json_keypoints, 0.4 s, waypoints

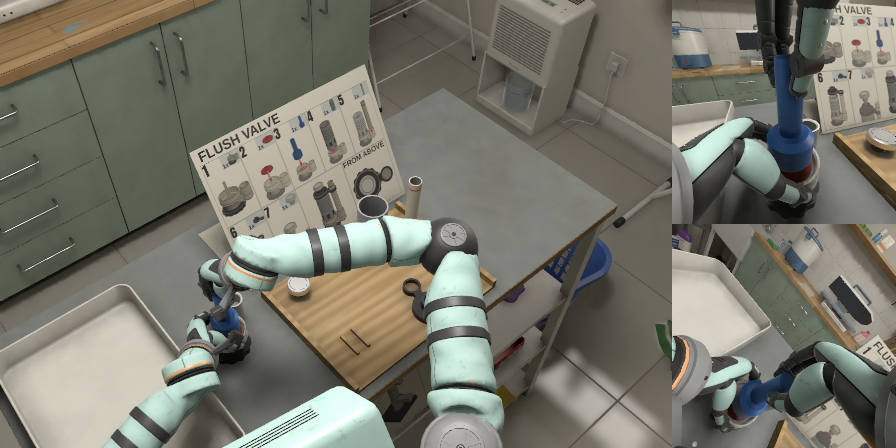R 573 -153 151, 1 0 -100, 99 11 1, 17, tips 12 25 104, 20 54 105, 5 55 105. L 574 -152 48, 7 -68 -73, -100 -10 0, 62, tips 13 -2 105, 18 -77 106, 4 -77 105. Base. Camera -89 132 1129, 51 -42 -75, -63 -78 0
{"right": {"points": [572.0, -153.6, 271.1, 554.4, -155.2, 150.9, 591.3, -151.2, 151.2], "thumb": [12.4, 24.7, 103.7], "index": [19.7, 54.2, 104.8], "middle": [5.3, 54.5, 104.8]}, "left": {"points": [565.9, -71.0, 136.0, 532.8, -156.2, 48.0, 614.8, -148.1, 47.9], "thumb": [12.8, -1.8, 104.8], "index": [17.9, -77.0, 105.7], "middle": [3.7, -76.7, 105.3]}, "base": [0.0, 0.0, 0.000]}

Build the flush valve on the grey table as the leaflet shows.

{"right": {"points": [572.0, -153.6, 270.7, 552.3, -155.4, 150.6, 593.4, -151.0, 150.9], "thumb": [12.1, 22.2, 103.8], "index": [20.1, 56.6, 104.7], "middle": [5.4, 57.2, 104.8]}, "left": {"points": [566.5, -71.3, 136.6, 540.7, -155.8, 48.6, 608.3, -149.1, 48.6], "thumb": [14.3, -29.1, 102.8], "index": [16.9, -59.1, 105.5], "middle": [3.6, -67.9, 105.3]}, "base": [0.3, 0.9, 0.000]}
